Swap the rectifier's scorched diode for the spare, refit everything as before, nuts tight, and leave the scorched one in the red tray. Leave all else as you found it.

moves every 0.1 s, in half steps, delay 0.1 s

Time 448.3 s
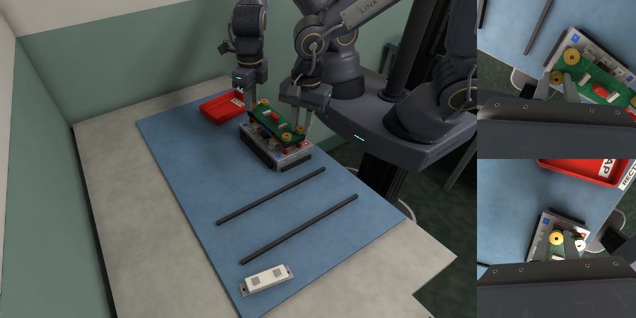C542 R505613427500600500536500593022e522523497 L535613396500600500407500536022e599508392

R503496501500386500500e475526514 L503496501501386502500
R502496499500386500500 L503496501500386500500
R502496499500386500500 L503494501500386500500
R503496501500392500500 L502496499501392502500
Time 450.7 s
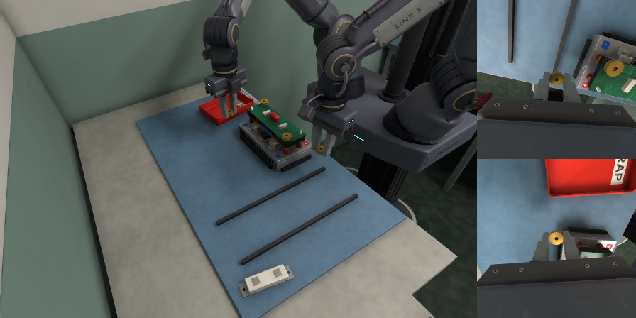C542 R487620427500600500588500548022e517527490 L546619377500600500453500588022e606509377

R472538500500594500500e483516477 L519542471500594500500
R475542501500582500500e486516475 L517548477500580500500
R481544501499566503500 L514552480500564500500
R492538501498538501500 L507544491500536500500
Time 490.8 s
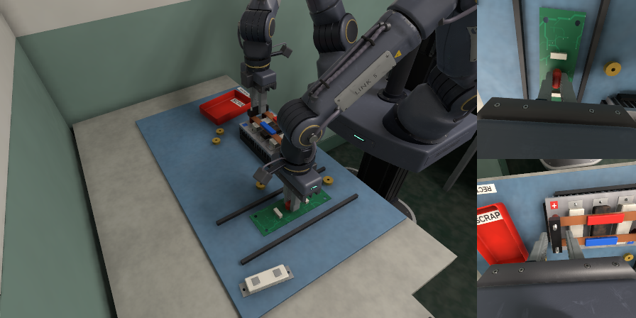C542 R510618429500600500549500413031e537513487 L524634353500600500451500587013e582524370

hold
hold
R502498499500500500469
hold
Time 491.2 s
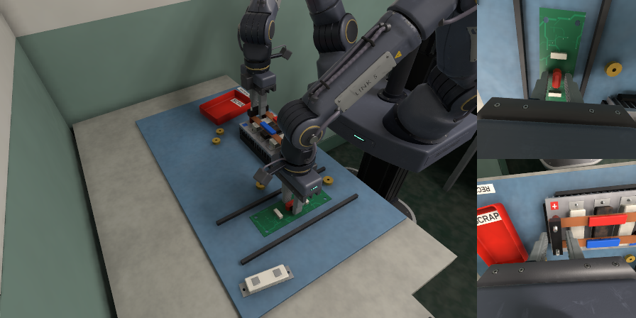C542 R510618430500600500549500413031e537513487 L524634353500600500451500587028e582524369

hold
hold
hold
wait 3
R503480501 L501482502
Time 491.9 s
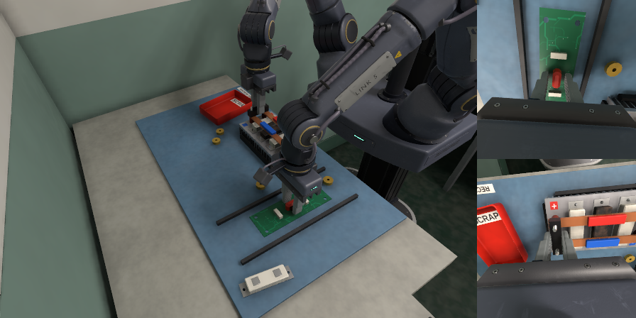C542 R510618429500600500549500413017e537513486 L524634353500600500451500587028e582524369

R503460501 L502462506
R503446501 L505444526
R496446501500494500500 L509438552
R473464502500468500500 L512436577
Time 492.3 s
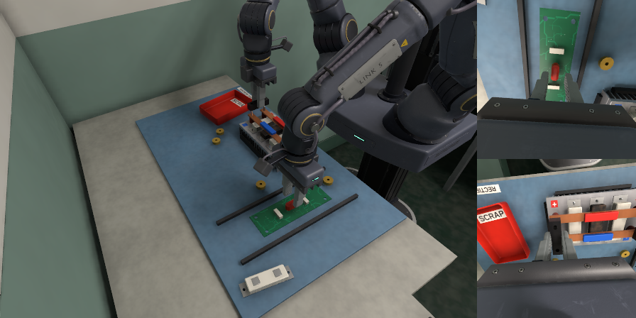C542 R510610429500600500550500413017e541511491 L525625356500600500451500587028e587519373

R447492501500440500500 L515438591
R423520499502416499500e442530488 L515444601
R409538498500402500500 L516452605
R406550499500396500500 L516468599
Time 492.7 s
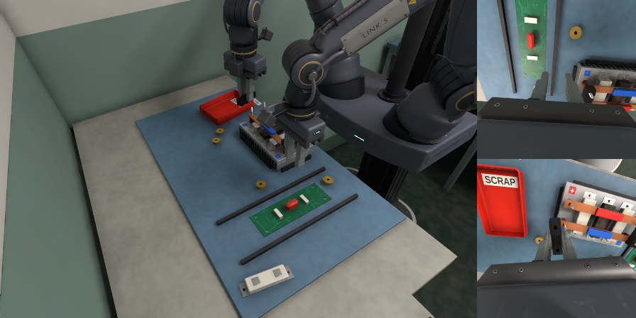C542 R497610429501600500585500448017e530517489 L528613377499600500451500587028e596511382

R408554499499394503500 L516486586
R408562499499394503500 L511504558
R412566499498402501500 L506516528
R437560498500428500500 L504512509
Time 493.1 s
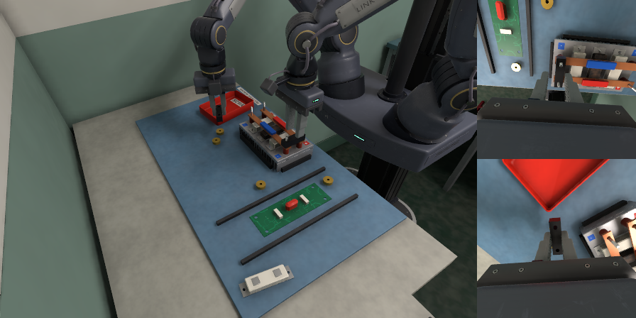C542 R476623429501600500597499524017e514531486 L531611392500600500451500587028e596510387

R468542499499460503500
R489520500500482504500
L502498499
R502498499
